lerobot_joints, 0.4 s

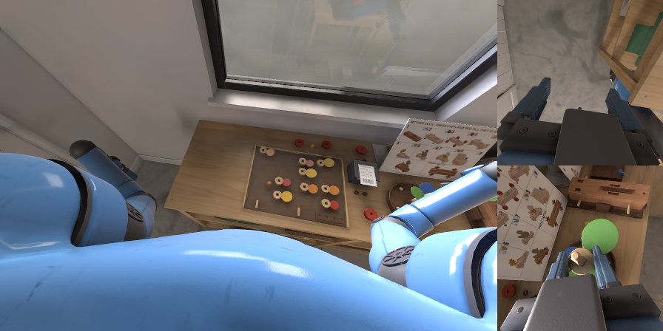R joints 54 32 88 -9 -79 12, 441 -773 1080, 26 -62 -75, -92 -38 0, 42. L joints 60 27 77 0 -104 -60, 341 659 917, 0 0 -100, 0 -100 0, 94. Torso joints 742. Base. Camera 94 10 1650, 47 7 -88, 15 -99 0
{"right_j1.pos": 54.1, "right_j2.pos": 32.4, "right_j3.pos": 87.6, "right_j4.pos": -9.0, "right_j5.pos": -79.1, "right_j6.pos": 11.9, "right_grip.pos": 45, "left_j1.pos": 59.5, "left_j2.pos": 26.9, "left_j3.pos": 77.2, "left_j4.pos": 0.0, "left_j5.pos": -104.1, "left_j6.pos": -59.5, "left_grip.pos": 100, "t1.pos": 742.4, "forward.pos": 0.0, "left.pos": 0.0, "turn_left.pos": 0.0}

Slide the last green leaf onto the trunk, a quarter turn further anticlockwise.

{"right_j1.pos": 54.0, "right_j2.pos": 27.7, "right_j3.pos": 77.3, "right_j4.pos": -9.9, "right_j5.pos": -64.1, "right_j6.pos": 14.6, "right_grip.pos": 34, "left_j1.pos": 59.5, "left_j2.pos": 26.9, "left_j3.pos": 77.1, "left_j4.pos": 0.0, "left_j5.pos": -104.1, "left_j6.pos": -59.5, "left_grip.pos": 100, "t1.pos": 742.4, "forward.pos": 0.0, "left.pos": 0.1, "turn_left.pos": 0.0}
